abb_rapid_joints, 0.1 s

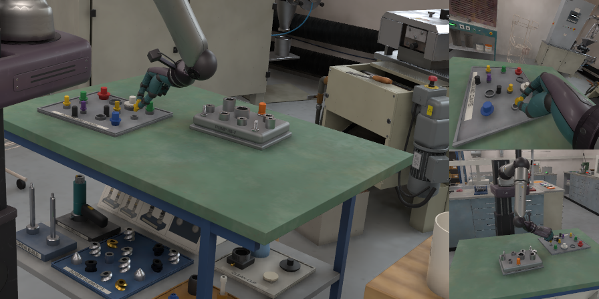R joints -1 79 -14 74 -85 -68 61, 595 115 57, -14 48 -87, 63 72 29, 0, tips 15 37 124, 16 57 125, 7 44 65, -10 40 58, -21 40 52. Torso joints 877. Base. Camera -863 -917 621, 82 44 -36, 49 -87 7
MoveAbsJ [-1.0,78.9,-14.2,74.0,-85.4,-67.8,61.0], vmax, fine, tool0;
g_MoveTo 0.0;
Set_thumb [15.2,37.3,123.8];
Set_index [16.0,57.4,125.0];
Set_middle [6.7,43.7,64.7];
Set_ring [-10.0,40.3,57.8];
Set_little [-21.3,40.0,52.4];
Set_torso [876.7];
Set_base [0.0,0.0,0.0];

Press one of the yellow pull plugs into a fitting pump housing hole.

MoveAbsJ [0.4,75.3,-18.6,73.0,-90.4,-69.8,62.0], vmax, fine, tool0;
Set_thumb [16.9,51.3,119.0];
Set_index [18.5,44.0,120.0];
Set_middle [6.7,44.6,63.1];
Set_ring [-10.0,40.9,57.2];
Set_little [-21.3,40.9,51.5];
Set_base [-0.2,0.1,0.0];
